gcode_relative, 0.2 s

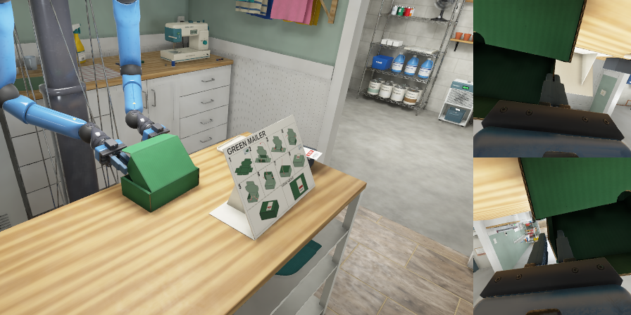R 477 -64 118, 97 7 -24, -7 100 3, 22. L 461 140 119, 96 11 -24, -12 99 -2, 2. Base. Camera 1361 -560 711, -56 67 -48, 74 67 8

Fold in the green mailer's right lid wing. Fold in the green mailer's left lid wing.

T1 G91 G1 X-29.2 Y-3.9 Z2.1 A-1.9 B2.2 C1.0 S21.8
T2 G91 G1 X-0.3 Y0.0 Z-0.6 A0.0 B0.0 C0.0 S0.3
